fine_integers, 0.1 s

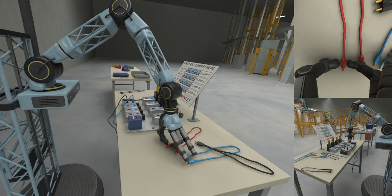R 665 -339 866, 4 -11 -99, 37 -92 12, 18, tips 0 -22 158, 30 123 159, 0 19 160, -30 123 159. Base. Camera 377 -852 1309, 27 91 -32, 96 -27 5
66521,-33911,86629,29663,5793,314,1777,0,-2165,15778,3034,12268,15886,0,1942,15981,-3034,12267,15887,0,0,0

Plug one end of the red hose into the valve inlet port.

66528,-33905,86627,29779,5817,260,1425,0,-1865,15777,3034,12539,15707,0,1742,15981,-3034,12547,15697,9,0,1
